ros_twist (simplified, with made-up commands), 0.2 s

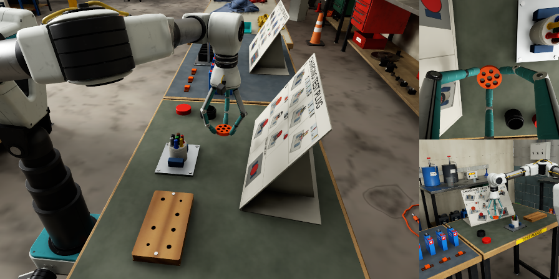R 605 57 70, 0 0 -100, -82 58 0, 46, tips 0 -28 199, 25 15 199, -26 16 199. Base. Camera 626 -654 545, -7 80 -59, 100 9 0

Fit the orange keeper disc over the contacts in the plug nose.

twist: {linear: {x: -0.178, y: -0.104, z: 0.095}, angular: {x: 0.02, y: -0.02, z: 1.56}}
gripper: {position: 0.031}
thumb: {thumb_x: 0.000, thumb_y: 0.000, thumb_z: 0.000}
index: {index_x: 0.000, index_y: 0.000, index_z: 0.000}
middle: {middle_x: 0.000, middle_y: 0.000, middle_z: 0.000}
cmd_vel: {linear: {x: 0.000, y: 0.000}, angular: {z: 0.00}}
